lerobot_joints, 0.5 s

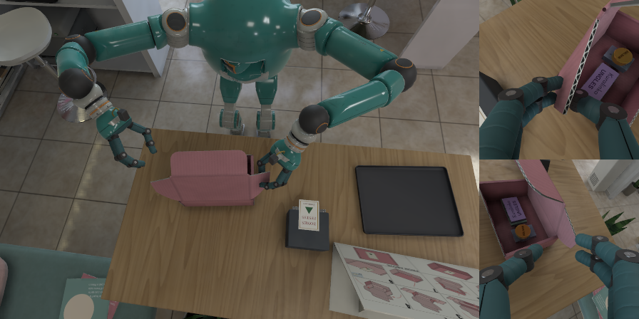R joints 100 89 -37 100 -69 67 -128, 597 -228 236, 49 57 -65, 87 -33 36, 39, tips 0 -29 145, 12 27 147, -12 28 147. L joints 119 75 -68 105 -90 57 -75, 623 102 145, 49 -46 -74, -72 -69 -5, 0, tips 0 9 144, 12 -2 144, -12 -9 145. Torso joints 327. Base. Camera 846 89 891, -36 -8 -93, -8 100 -5
{"right_j1.pos": 100.0, "right_j2.pos": 89.4, "right_j3.pos": -37.3, "right_j4.pos": 99.6, "right_j5.pos": -69.2, "right_j6.pos": 66.6, "right_j7.pos": -127.9, "right_grip.pos": 31, "right_thumb_x.pos": 0.0, "right_thumb_y.pos": -28.8, "right_thumb_z.pos": 145.4, "right_index_x.pos": 11.5, "right_index_y.pos": 27.5, "right_index_z.pos": 146.7, "right_middle_x.pos": -11.5, "right_middle_y.pos": 27.7, "right_middle_z.pos": 146.6, "left_j1.pos": 118.6, "left_j2.pos": 74.6, "left_j3.pos": -68.1, "left_j4.pos": 105.2, "left_j5.pos": -89.8, "left_j6.pos": 56.8, "left_j7.pos": -75.2, "left_grip.pos": 0, "left_thumb_x.pos": 0.0, "left_thumb_y.pos": 9.2, "left_thumb_z.pos": 144.1, "left_index_x.pos": 11.5, "left_index_y.pos": -2.1, "left_index_z.pos": 143.5, "left_middle_x.pos": -11.5, "left_middle_y.pos": -8.8, "left_middle_z.pos": 145.2, "t1.pos": 327.5, "forward.pos": 0.0, "left.pos": 0.0, "turn_left.pos": 0.0}

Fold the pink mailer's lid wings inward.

{"right_j1.pos": 103.0, "right_j2.pos": 84.2, "right_j3.pos": -41.2, "right_j4.pos": 90.4, "right_j5.pos": -70.3, "right_j6.pos": 72.8, "right_j7.pos": -115.6, "right_grip.pos": 31, "right_thumb_x.pos": 0.0, "right_thumb_y.pos": -28.9, "right_thumb_z.pos": 145.4, "right_index_x.pos": 11.5, "right_index_y.pos": 27.5, "right_index_z.pos": 146.6, "right_middle_x.pos": -11.5, "right_middle_y.pos": 28.4, "right_middle_z.pos": 147.0, "left_j1.pos": 118.5, "left_j2.pos": 74.6, "left_j3.pos": -68.1, "left_j4.pos": 105.2, "left_j5.pos": -89.8, "left_j6.pos": 56.6, "left_j7.pos": -75.2, "left_grip.pos": 0, "left_thumb_x.pos": 0.0, "left_thumb_y.pos": -11.7, "left_thumb_z.pos": 132.3, "left_index_x.pos": 11.5, "left_index_y.pos": 15.9, "left_index_z.pos": 132.7, "left_middle_x.pos": -11.5, "left_middle_y.pos": 3.2, "left_middle_z.pos": 140.3, "t1.pos": 327.5, "forward.pos": 0.0, "left.pos": 0.0, "turn_left.pos": 0.0}
